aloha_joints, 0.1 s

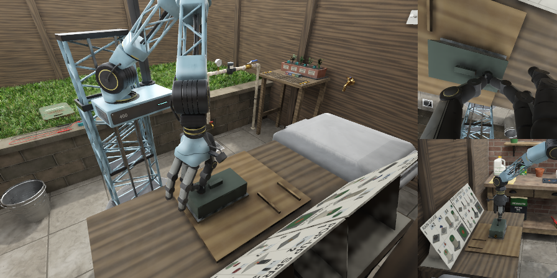R joints -35 45 -54 109 49 52 44, 684 -54 978, 1 2 -100, 2 -100 -2, 5, tips 0 -13 176, 30 94 176, 0 16 178, -30 95 176. Torso joints 546. Camera 1068 -360 1434, -63 57 -52, 69 73 -3
[-0.605, 0.791, -0.951, 1.907, 0.858, 0.902, 0.763, 0.03, 0.000, -0.013, 0.176, 0.030, 0.094, 0.176, 0.000, 0.016, 0.178, -0.030, 0.095, 0.176, 0.546]

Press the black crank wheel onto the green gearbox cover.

[-0.603, 0.793, -0.948, 1.907, 0.861, 0.899, 0.762, 0.00, 0.000, 0.000, 0.170, 0.030, 0.095, 0.176, 0.000, -0.004, 0.169, -0.030, 0.096, 0.176, 0.546]
